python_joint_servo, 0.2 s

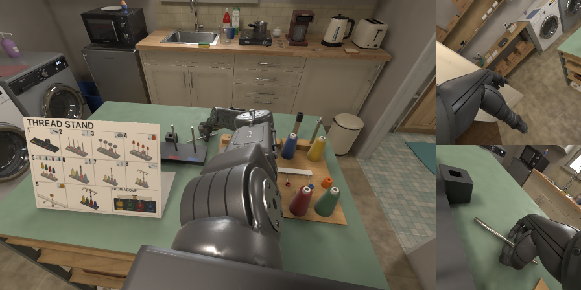R joints -31 69 13 43 111 -28 -12, 258 -788 -3, 14 10 -98, 58 -81 0, 9, tips 14 24 90, 15 55 92, 5 36 63, -8 34 56, -18 33 51. L joints -20 137 54 114 108 -70 61, 446 158 469, 0 0 -100, -100 0 0, 81, tips 13 10 103, 18 -89 104, 3 -90 105, -11 -90 102, -24 -88 86. Torso joints 819. Base. Head -80 42. Camera 66 -84 616, 13 -73 -67, -98 -17 0
right.servo_j([-0.539, 1.210, 0.227, 0.746, 1.931, -0.483, -0.202])
right.gripper.move(0.009)
right.move_thumb(0.014, 0.024, 0.090)
right.move_index(0.015, 0.055, 0.092)
right.move_middle(0.005, 0.036, 0.063)
right.move_ring(-0.008, 0.034, 0.056)
right.move_little(-0.018, 0.033, 0.051)
left.servo_j([-0.341, 2.398, 0.944, 1.995, 1.887, -1.227, 1.063])
left.gripper.move(0.081)
left.move_thumb(0.013, 0.010, 0.103)
left.move_index(0.018, -0.089, 0.104)
left.move_middle(0.003, -0.090, 0.105)
left.move_ring(-0.011, -0.090, 0.102)
left.move_little(-0.024, -0.088, 0.086)
torso.move(0.819)
base.move(0.000, 0.000, 0.000)
head.move(-1.397, 0.734)

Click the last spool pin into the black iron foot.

right.servo_j([-0.541, 1.208, 0.227, 0.748, 1.930, -0.481, -0.200])
right.gripper.move(0.010)
right.move_thumb(0.015, 0.023, 0.091)
right.move_index(0.015, 0.054, 0.092)
right.move_little(-0.018, 0.034, 0.050)
left.servo_j([-0.341, 2.400, 0.945, 1.995, 1.887, -1.227, 1.064])
